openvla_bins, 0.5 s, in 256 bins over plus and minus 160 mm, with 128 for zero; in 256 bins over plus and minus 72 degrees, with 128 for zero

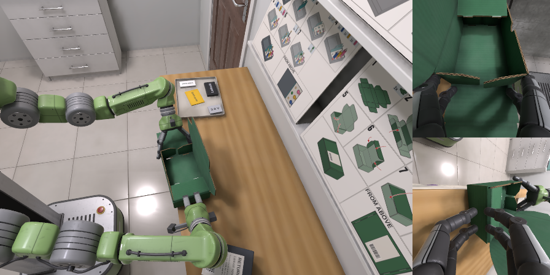R -48 223 817, -20 -18 96, -19 -96 -22, 11, tips 18 -14 147, 18 13 146, -18 14 147, -18 -14 147. L -120 53 985, 20 96 19, -95 24 -20, 126, tips 18 78 146, 18 -76 146, -18 -55 148, -18 57 146. Base. Camera 862, 4 -59 -81

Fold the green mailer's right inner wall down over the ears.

125 122 134 111 133 124 31 128 128 128 128 130 129 128 128 128 128 128 128 128 128 128 128 128 128 255 129 129 126 128 124 125 128 120 124 128 129 127 128 128 128
